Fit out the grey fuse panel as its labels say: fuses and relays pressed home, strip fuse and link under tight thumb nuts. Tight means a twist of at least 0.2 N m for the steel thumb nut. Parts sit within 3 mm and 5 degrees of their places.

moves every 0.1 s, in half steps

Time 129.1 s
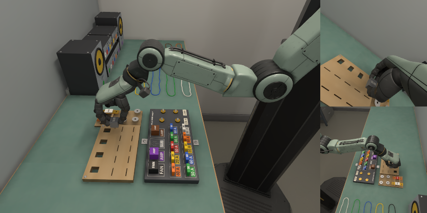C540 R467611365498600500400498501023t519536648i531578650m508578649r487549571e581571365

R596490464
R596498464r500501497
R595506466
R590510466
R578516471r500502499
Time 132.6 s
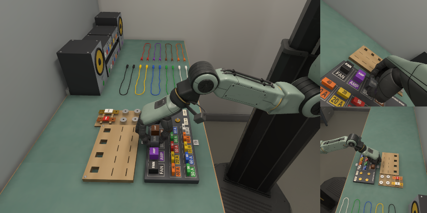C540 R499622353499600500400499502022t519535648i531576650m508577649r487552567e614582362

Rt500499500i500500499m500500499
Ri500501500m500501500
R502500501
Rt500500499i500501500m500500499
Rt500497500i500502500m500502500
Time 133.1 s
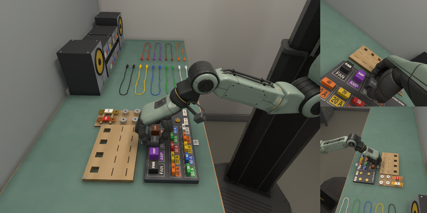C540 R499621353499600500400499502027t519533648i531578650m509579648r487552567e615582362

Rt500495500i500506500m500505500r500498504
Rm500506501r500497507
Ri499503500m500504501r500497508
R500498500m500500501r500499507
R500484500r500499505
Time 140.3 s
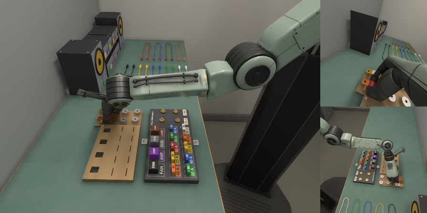C540 R452626385466594500502500600007t520537649i521574651m508552589r487548580e559556358

Rt501507498i501493498m500500498r500500498
Rt501512496i502489496m500500496r500500496
Rt501514496i502488496
R500496500i502487496m500500496r500500496
R502480501t501511497i501489497m500500496r500500497
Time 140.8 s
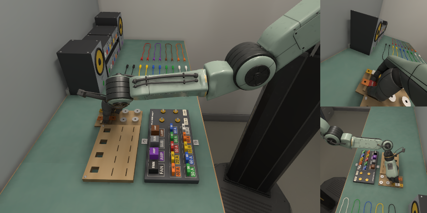C540 R452626385466594500502500600005t519538648i521573650m508553585r487548576e559556358

R504460500t501507498i501493498m500500496r500500497
R515442502t501505499i501494499m500500496r500500497
R528432504t501506498m500500496r500501497
R540434506t501509498i501492498m500500496r500501497
R555442508t501510498i501490497m500501497r500501497
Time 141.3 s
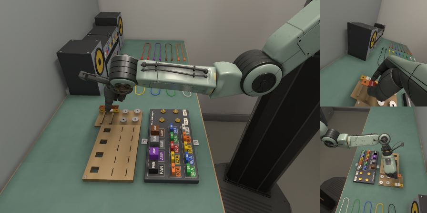C540 R457610386465594500501500600006t519538648i521574651m508553579r487549571e567562359

R566448510500502500500t501511497i501489496m500501498r500501498
R580458513t502512497i502488496r500501498
R591468514501502498500t502513496i502488496m500500499r500502499
R601480516
R606490516
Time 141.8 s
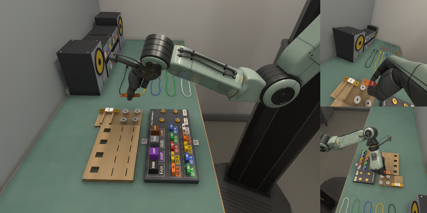C540 R480600389465594501503500600006t519538648i521573650m508554576r487552568e585573361

R608506517500502500500r500500499
R606518516
R600534515501502498500
R593550514
R572562511499502497500
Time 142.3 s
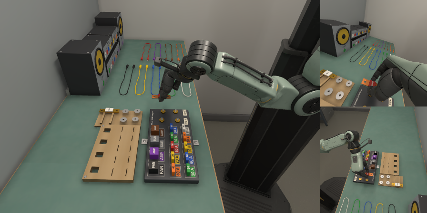C540 R508606393465594501504500600006t519539648i521573650m508554576r487552567e612581362

R544564507
R521556503t502511497i502489496
R509542500t502507498i501493498
R502522501t501506499i500494499
Rt501505499m500500501r500500501
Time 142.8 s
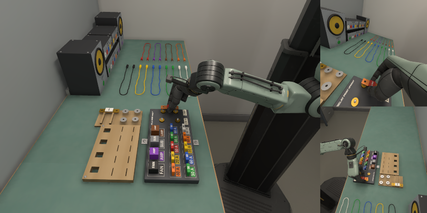C540 R514619394466594501504500600006t520538648i521574650m508554576r487552567e621582362

Rr500499502
Rm500500502
R500500500
R501504498
R499508497
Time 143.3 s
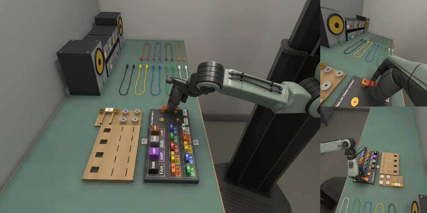C540 R514620394466594501504500600007t520538649i521574651m508553578r487551569e621582362

R499510497
R500508500
R500510500
R500510500
hold
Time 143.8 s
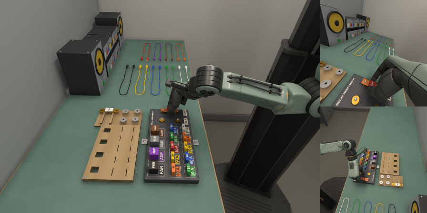C540 R514622394466594501504500600007t520538649i521574651m508554578r487551569e621582362

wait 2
R500502500
R500506500t500504499i501495498r500500501
Rt500501500i500498500
Rt500499500i500501500r500500499
Rr500500499
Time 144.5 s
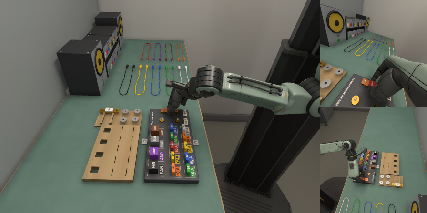C540 R514622394466594501504500600007t520537649i521574651m508554578r487551569e621582362

Rt500499500i500501500
Rt500498500i500502500
Rt500496500i499504500
Rt500493500i499507500m500500502r500499503
Rm500499506r500499506
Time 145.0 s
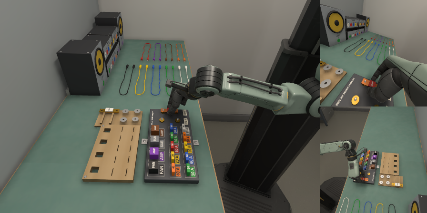C540 R514623394466594501504500600011t520535648i521577650m508554579r487550569e621582362

Rt499494501i499504500m500500505r500499507
R501500498t499495501i500499500m499499508r500499507
R501484498t498495501r500499505
R496466500m500499504
R477444501t500502500m500500502
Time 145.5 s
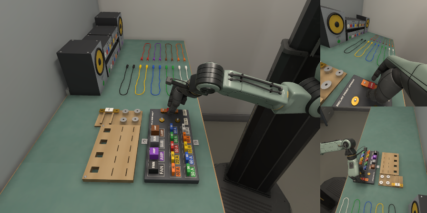C540 R514619394466594501504500600018t519529649i520580651m508552588r487548579e621582362

R455432502t500504500r500500501
R429438504m500501501
R411456503
R401472504500498500500
R399480505
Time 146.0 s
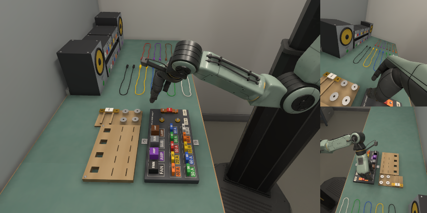C540 R494605395466594501504500600014t519533649i520580651m508553589r487548580e598578363

R400490506502498501500
R399498505
R400508503499498502500
R401518504
R412528505501498503500
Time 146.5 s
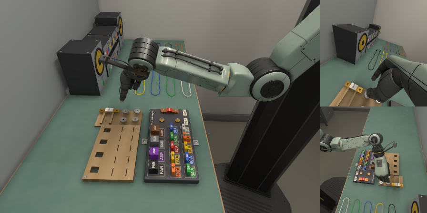C540 R466606396466594500502500600014t519533649i520580651m508553589r487548580e574567363

R424534505
R439542502
R455550502499498502500
R474552501
R490542501
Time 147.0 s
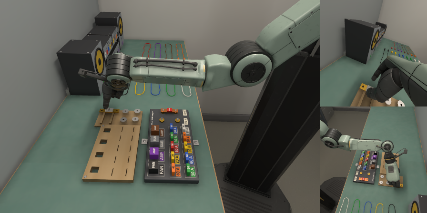C540 R451618396466594500501500600014t519533649i520580651m508553589r487548580e560557364

R500526500
hold
hold
hold
R500502500
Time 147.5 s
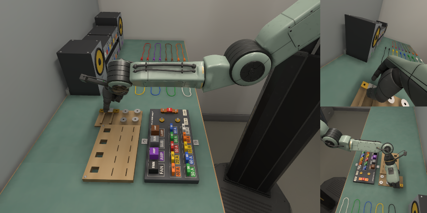C540 R451621396465594500501500600014t519533649i520580651m508553589r487548580e559556364

R500512500
R499520497
R501524498
R501520498
R500512500
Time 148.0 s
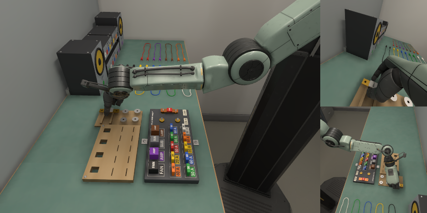C540 R451626396466594500501500600014t519533649i520580651m508553589r487548580e558556364

hold
hold
Rt500503500i500496500
Rt501506500i501493500
Ri501493500
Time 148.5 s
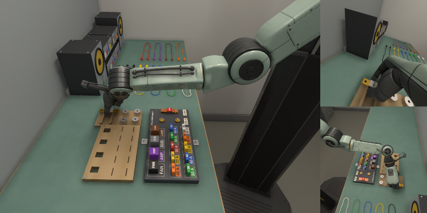C540 R451626396465594500501501600011t519534649i521576651m508553589r487548580e558555364

Rt500507499i501493499
Rt500504499i500497499
Rt501507498i501494498m500500499r500500499
Rt501512497i502490497m500500496r500500497
Rt501515496i502486496r500500496
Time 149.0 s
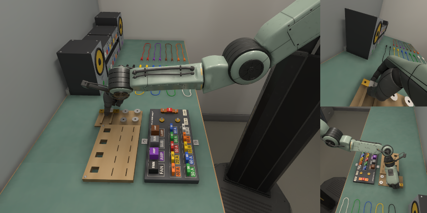C540 R451626396465594500501501600007t519537649i521572650m508553588r487548579e558555364

R502498501m500500496
R503482499m500500496r500500497
R508466498m500500496r500500497
R527458492t502514496m500500496r500500497
R548462488m500500496r500500497
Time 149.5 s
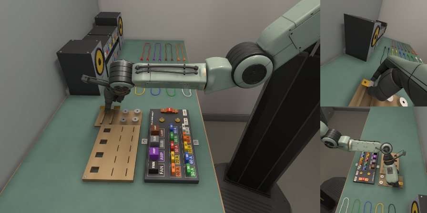C540 R453620396466594500501500600006t519537649i521572650m508553582r487548573e563559363

R559464485r500501497
R570472482501502498500m500500497r500501497
R581478479m500501497r500501497
R592484476500502500500
R600488474500502500500m500501498r500501498
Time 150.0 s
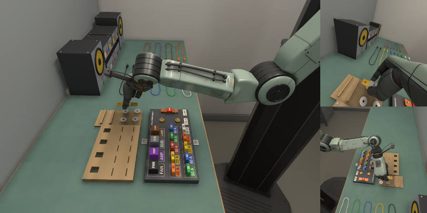C540 R474612391465594501502500600006t519538649i521572650m508554577r487550569e582572361

R603494473501502498500
R603500473r499502499
R602506475500502500500
R599510475
R588518478499502497500
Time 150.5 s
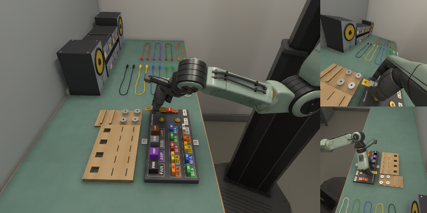C540 R501612384465594502504500600006t519538649i521572650m508554576r486552567e608581360

R573524481499502497500
R546528487
R520530493
R505520498
hold
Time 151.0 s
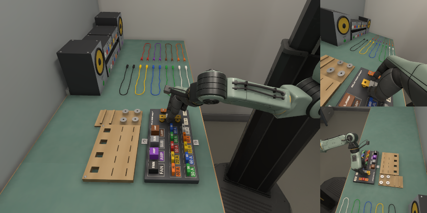C540 R512619381466594502505500600006t519538649i521572650m508554576r486552567e618582361

hold
hold
R501500503500502500500
R500502504500504500500
R498506503
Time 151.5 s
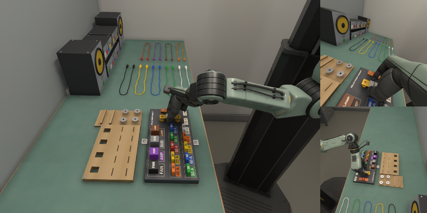C540 R512619381466594502506500600006t519538649i521572650m508554576r486552567e618582361

R499508502
R502508501
R502508501
R500508500
R500508500
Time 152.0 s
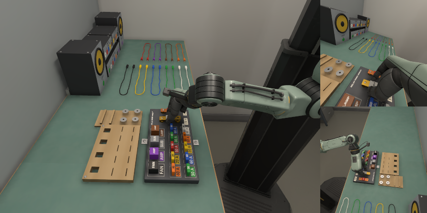C540 R512621381466594502506500600006t519538649i521572650m508554576r486552567e618582361

R500506500
hold
hold
hold
R500502500
R500504500t502510497i502490497
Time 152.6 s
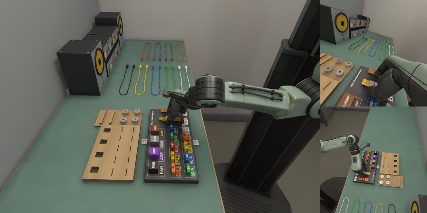C540 R512622381466594502506500600006t519538649i521572650m508554576r486552567e618582361

R500504500t501503499i501497499
Rt500499500i500501500
R500504500
Rt499499500
Rt500498500i500501500
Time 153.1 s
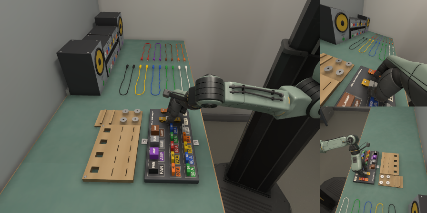C540 R512622381466594502506500600008t520537649i521574651m508554576r486552567e618582361

Rt499496500i499503499
Rt500493500i499507499m500498503r500499503
Rm500499505r501497507
Rt499493501i499503500m500499509r501497508
R499500497t499493501m500501506r500498508
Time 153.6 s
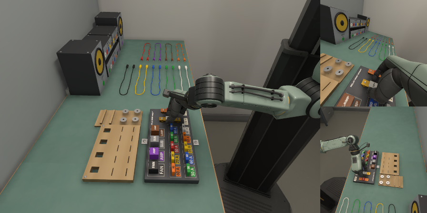C540 R512623382466594502506500600013t520534648i520580650m508553581r487549574e618582361

R499484497t499501500i500498500m499500508r500499506
R499464497t500507499i501493499m500500503r500500501
R499448497t501514497i502488497m500500497r500500496
R500448500m500500496r500500496
R500468500t499493501i499505501m500500503r500500503
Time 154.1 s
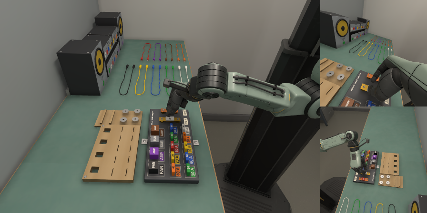C540 R512613381466594502506500600000t521544646i522570647m508553583r487548575e617582361

R500490500m500500503
R500498500m500500503
Rt500497501m500500502
Ri500502501
Rt500495502i500507502m499500506
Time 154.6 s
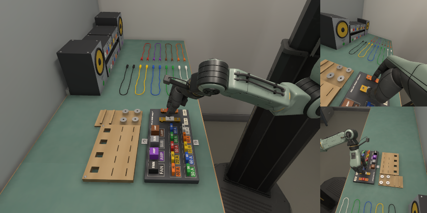C540 R512611381466594502506500600014t519533649i520580650m508553589r487548580e616582361

Rt500481503i501516503m498505526
Rt500471502i504528502m498531551
Rt500462498i508535499m499559553
Rt501472496i506522498m502566532
Rt501483496i506515497m502544509
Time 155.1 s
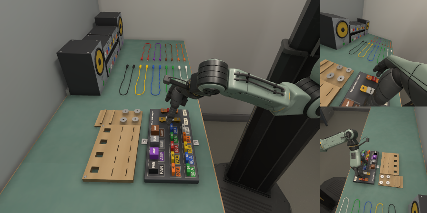C540 R512612381466594502506500600107t520491649i528618651m507615651r487548580e616582361

Rt500494498i503508498m502519500
hold
hold
R496492500t500508502i500496501m500497500
R490486501500498500500t500512502i500492501m500493500
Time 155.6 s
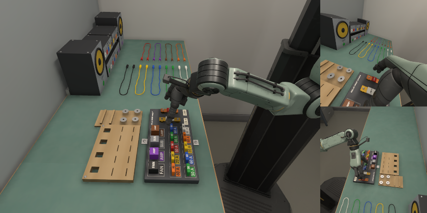C540 R512610381466594502506500600112t519491648i530622650m508623650r487548580e616582361

R478484502501490498500t500514501i500489500m500490500
R469486503500482496500t500511500i501490500m500490500
R466488504499472493500t500509500i501491500m500490500
R469492503499464493500t500509500i500491500m500489500
R473496503501460494500t500510500i500490500m500489500
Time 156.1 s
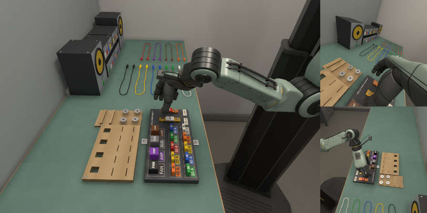C540 R504608382472596495482500598078t519509649i531605650m508607650r487548580e611581361

R476496502501460494500t500510500i500490500m500489500
R477496503502460492500t500509500i500490500m500489500
R477498503504462493500t500508500i500490500m500489500
R478498502504462493500t500508500i500489500m500489500
R478498502504460493500t500509500i500489500m500489500
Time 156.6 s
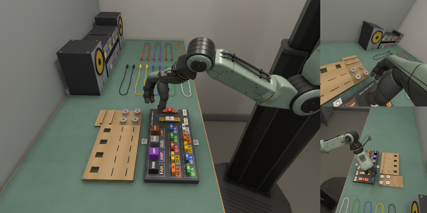C540 R498607382483598489447500585047t519523649i531589650m508589650r487548580e609581363

R478498502505462496500t500509500i500494500m500494500
R479500500505462496500t500503500i500494500m500494500
R481502501506460494500t500504500
R478500502506460494500t500502499i500497499m500498499
R478500502506462497500t501508499i500495499m500496499r500500498
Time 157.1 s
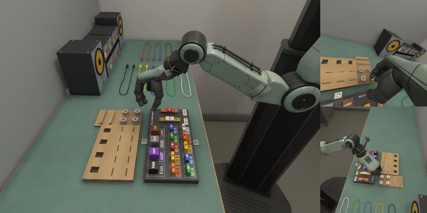C540 R492607382493599489419500559031t519530649i531581650m508581650r487548580e605580365

R479502500506462497500t500502500i500499500m500499500r500500501
R479502500506462497500i500501500r500500501
R479502500508460498500r500500501
R477504501508460498500i500501500
R475506500508462498500
